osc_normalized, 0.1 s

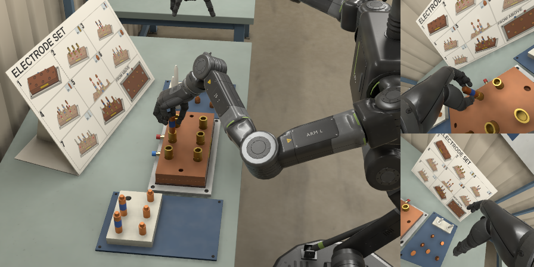R 550 -290 321, 0 0 -100, 100 0 0, 96, tips 15 -12 123, 24 105 124, 6 106 125, -10 40 66, -22 39 59. L 581 2 124, 3 -1 -100, -100 1 -3, 22, tips 15 -28 124, 25 -65 126, 6 -65 125, -10 -41 57, -22 -41 51. Base. Camera 359 1396 1192, 8 -78 -62, -99 -10 0

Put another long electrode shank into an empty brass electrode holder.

[0.000, 0.000, 0.000, 0.000, 0.000, 0.000, -1.00, 0.000, 0.000, 0.000, 0.000, 0.000, 0.000, 0.000, 0.000, 0.000, 0.000, 0.000, 0.000, 0.000, 0.000, 0.000, 0.000, 0.000, 0.000, 0.000, 0.000, 0.000, 0.46, 0.000, 0.000, 0.000, -0.006, 0.004, 0.000, 0.000, 0.000, 0.000, 0.000, 0.005, 0.012, 0.002, 0.001, 0.008, 0.000, 0.000, 0.000]
